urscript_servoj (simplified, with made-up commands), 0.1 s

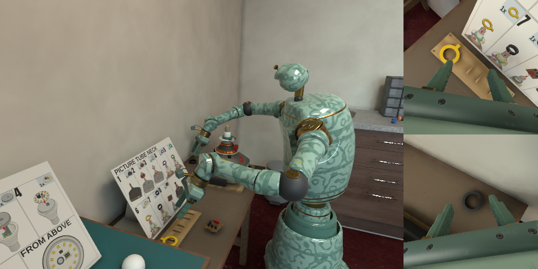R joints 94 51 -94 91 -123 57 6, 655 -262 67, 46 21 -86, 41 -91 0, 66. L joints 71 66 -60 102 76 -84 -104, 610 420 109, 51 15 -85, 28 -96 0, 65. Torso joints 199. Base. Camera 431 1243 665, 11 -95 -30, -99 -12 0
right: servoj([1.6404, 0.8888, -1.6393, 1.5799, -2.1499, 0.9994, 0.1075])
right: rq_move(103)
left: servoj([1.2390, 1.1555, -1.0418, 1.7783, 1.3293, -1.4588, -1.8136])
left: rq_move(105)
set_torso([0.199])
set_base([0.000, 0.000, 0.0000])

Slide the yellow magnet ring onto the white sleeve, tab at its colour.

left: servoj([1.1970, 1.1574, -1.0248, 1.6122, 1.3141, -1.2855, -2.0296])
